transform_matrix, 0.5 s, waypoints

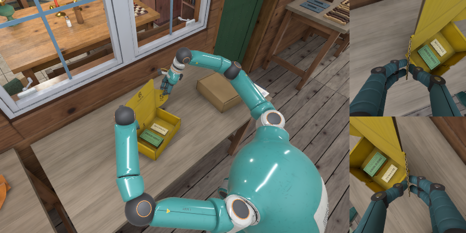R 633 -145 202, 28 25 -93, 65 -76 -1, 0, tips 0 -6 145, 12 9 147, -12 10 147. L 633 148 202, 28 -26 -92, -64 -77 2, 0, tips 0 8 145, 12 -7 146, -12 -8 146. Base. Camera 204 521 1006, 29 -54 -79, -85 -52 4
right matrix: 0.711 0.646 0.277 0.633 0.597 -0.763 0.246 -0.145 0.370 -0.009 -0.929 0.202; gripper: 0.000; thumb: 0.000 -0.006 0.145; index: 0.012 0.009 0.147; middle: -0.012 0.010 0.147
left matrix: 0.711 -0.643 0.285 0.633 -0.589 -0.766 -0.257 0.148 0.383 0.015 -0.924 0.202; gripper: 0.000; thumb: 0.000 0.008 0.145; index: 0.012 -0.007 0.146; middle: -0.012 -0.008 0.146
base: 0.000 0.000 0.000

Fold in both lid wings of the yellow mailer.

right matrix: 0.877 0.345 0.336 0.618 0.275 -0.931 0.239 -0.126 0.395 -0.117 -0.911 0.196; thumb: 0.000 0.003 0.141; index: 0.012 0.000 0.144; middle: -0.012 0.000 0.143
left matrix: 0.874 -0.337 0.350 0.618 -0.263 -0.934 -0.243 0.129 0.409 0.120 -0.905 0.198; thumb: 0.000 0.000 0.142; index: 0.012 -0.001 0.144; middle: -0.012 0.000 0.143
